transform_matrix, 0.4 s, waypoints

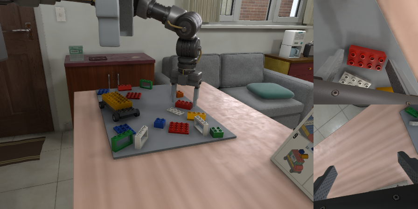R 457 -74 1161, 0 0 -100, 0 100 0, 110. L 611 446 865, 0 0 -100, 90 -43 0, 76. Base. Camera 510 -375 1184, -1 92 -38, 100 2 2
right matrix: -1.000 0.000 0.000 0.457 0.000 1.000 0.000 -0.074 0.000 0.000 -1.000 1.161; gripper: 0.110
left matrix: 0.434 0.901 0.001 0.611 0.901 -0.434 0.001 0.446 0.002 0.000 -1.000 0.865; gripper: 0.076
base: 0.000 0.000 0.000

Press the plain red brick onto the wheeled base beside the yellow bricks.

right matrix: -1.000 0.000 0.000 0.457 0.000 1.000 0.000 -0.074 0.000 0.000 -1.000 1.162
left matrix: 0.434 0.901 0.002 0.611 0.901 -0.434 0.002 0.446 0.003 0.001 -1.000 0.857; gripper: 0.051
